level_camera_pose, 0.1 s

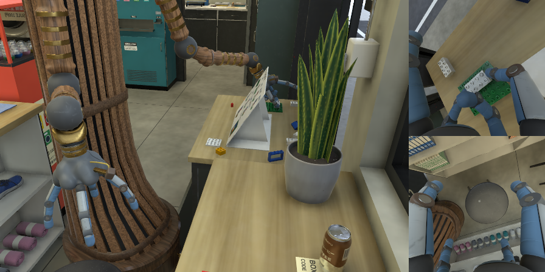R -296 589 712, 10 99 -6, -96 8 -25, 195, tips 0 -110 179, 109 0 179, 0 109 179, -109 0 179. L 411 690 1797, 55 83 -10, -17 0 -98, 60, tips 0 40 179, 140 0 161, 0 -40 178, 26 0 113. Base. Camera 1487, 0 45 89, 100 0 0
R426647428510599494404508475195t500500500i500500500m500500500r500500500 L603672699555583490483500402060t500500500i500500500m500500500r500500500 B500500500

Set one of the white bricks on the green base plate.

L603673698556582490483499402045t500497499m500505498
